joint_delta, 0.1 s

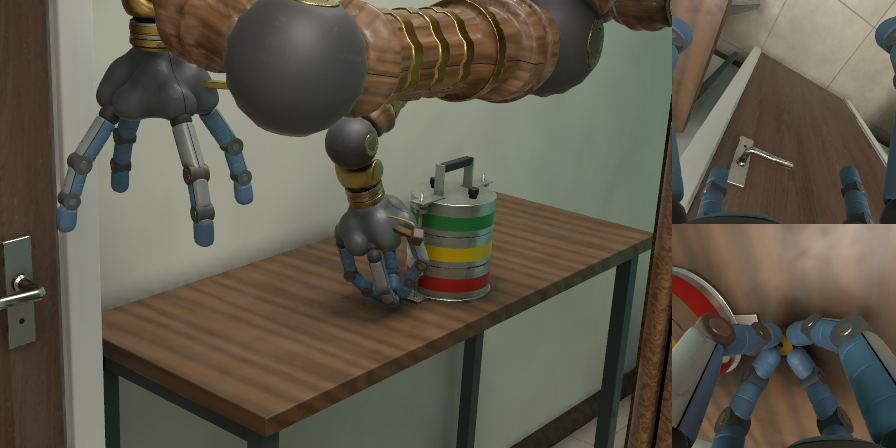R joints 18 89 -122 111 84 -80 62, 495 -82 25, -9 -33 -94, 84 48 -25, 15, tips 0 -17 177, 17 -1 177, 0 18 177, -18 -1 177. L joints 100 93 -80 132 99 -96 16, 414 501 322, 0 0 -100, -96 29 0, 195, tips 0 110 179, 110 0 179, 0 -110 179, -110 0 179. Torso joints 413. Camera -506 1327 711, 59 -74 -32, -77 -63 4

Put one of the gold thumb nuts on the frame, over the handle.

R500499500499500501500497t500501500i497501498m500498499r503501499 Li500500500r500500500
